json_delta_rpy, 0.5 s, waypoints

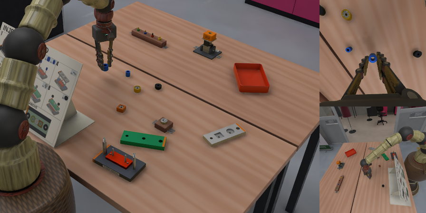R 624 418 76, -1 -1 -100, -98 17 0, 26. Base. Camera -245 -981 1100, 52 60 -61, 78 -62 5

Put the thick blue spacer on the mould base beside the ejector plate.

{"arm": {"position": {"x": -65.9, "y": -178.2, "z": 35.4}, "rotation": {"roll": 0.1, "pitch": 0.4, "yaw": 10.4}, "grip": 0.00}, "base": {"forward": 0.2, "left": 0.2, "turn_left": 0.0}}
